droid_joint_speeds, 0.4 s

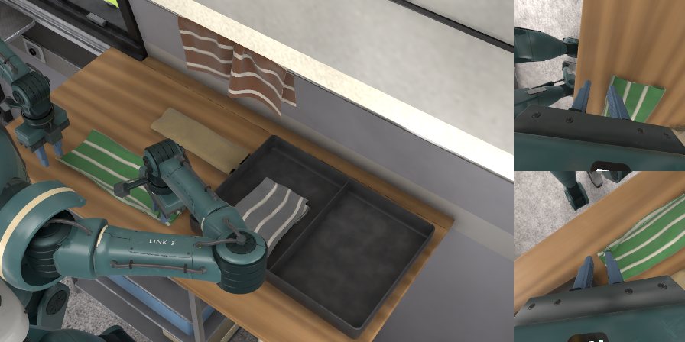R joints 88 62 -100 133 84 -73 -92, 328 -185 67, 1 17 -99, 31 94 16, 23. L joints 109 36 -126 133 88 -62 1, 300 134 51, -3 0 -100, 100 -1 -3, 31. Torso joints 382. Base. Camera -254 -878 1290, 50 38 -78, 60 -80 0

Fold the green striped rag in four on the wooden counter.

[0.06, -0.12, 0.05, 0.03, 0.04, -0.10, 0.25, 0.79, 0.05, 0.03, 0.04, 0.01, 0.08, -0.04, -0.05, 0.71, 0.000, 0.000, 0.000, 0.000]
